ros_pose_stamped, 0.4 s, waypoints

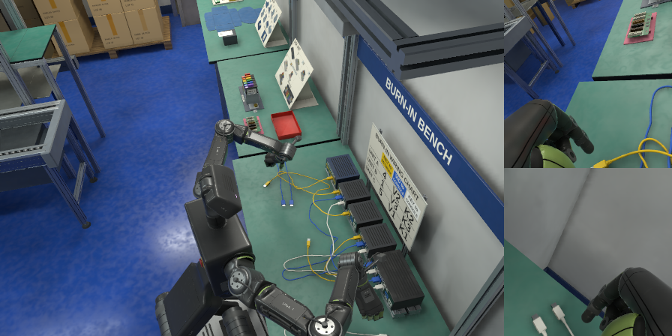R 426 -404 170, 16 0 -99, -1 -100 0, 12, tips 15 28 124, 15 66 126, 6 43 74, -10 40 66, -21 39 60. L 428 412 158, 17 10 -98, 46 -89 -1, 14, tips 15 -26 125, 15 -67 125, 6 -43 74, -10 -40 66, -21 -39 60. Base. Camera -86 -848 1498, 21 68 -70, 93 -37 -8
right_pose: {position: {x: 0.4261, y: -0.4035, z: 0.1695}, orientation: {x: -0.997, y: 0.005, z: -0.082, w: 0.002}}
right_gripper: {position: 0.0116}
right_thumb: {thumb_x: 0.0150, thumb_y: 0.0277, thumb_z: 0.1240}
right_index: {index_x: 0.0153, index_y: 0.0656, index_z: 0.1255}
right_middle: {middle_x: 0.0064, middle_y: 0.0431, middle_z: 0.0740}
right_ring: {ring_x: -0.0097, ring_y: 0.0400, ring_z: 0.0658}
right_little: {little_x: -0.0211, little_y: 0.0389, little_z: 0.0596}
left_pose: {position: {x: 0.4277, y: 0.4121, z: 0.1577}, orientation: {x: -0.967, y: -0.236, z: -0.094, w: 0.030}}
left_gripper: {position: 0.0138}
left_thumb: {thumb_x: 0.0148, thumb_y: -0.0263, thumb_z: 0.1247}
left_index: {index_x: 0.0155, index_y: -0.0670, index_z: 0.1252}
left_middle: {middle_x: 0.0063, middle_y: -0.0433, middle_z: 0.0740}
left_ring: {ring_x: -0.0097, ring_y: -0.0404, ring_z: 0.0660}
left_little: {little_x: -0.0210, little_y: -0.0394, little_z: 0.0595}
base: {forward: 0.0000, left: 0.0000, turn_left: 0.000}

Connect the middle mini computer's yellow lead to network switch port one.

right_pose: {position: {x: 0.4259, y: -0.4033, z: 0.1693}, orientation: {x: -0.997, y: 0.005, z: -0.082, w: 0.002}}
right_gripper: {position: 0.0114}
right_thumb: {thumb_x: 0.0151, thumb_y: 0.0277, thumb_z: 0.1240}
right_index: {index_x: 0.0154, index_y: 0.0654, index_z: 0.1252}
right_middle: {middle_x: 0.0064, middle_y: 0.0434, middle_z: 0.0740}
right_ring: {ring_x: -0.0097, ring_y: 0.0402, ring_z: 0.0654}
right_little: {little_x: -0.0209, little_y: 0.0388, little_z: 0.0597}
left_pose: {position: {x: 0.4245, y: 0.4257, z: 0.1410}, orientation: {x: -0.859, y: -0.498, z: -0.098, w: 0.064}}
left_gripper: {position: 0.0136}
left_thumb: {thumb_x: 0.0149, thumb_y: -0.0263, thumb_z: 0.1247}
left_index: {index_x: 0.0145, index_y: -0.0669, index_z: 0.1252}
left_middle: {middle_x: 0.0062, middle_y: -0.0432, middle_z: 0.0736}
left_ring: {ring_x: -0.0097, ring_y: -0.0405, ring_z: 0.0652}
left_little: {little_x: -0.0212, little_y: -0.0394, little_z: 0.0593}
base: {forward: 0.0001, left: 0.0003, turn_left: 0.000}
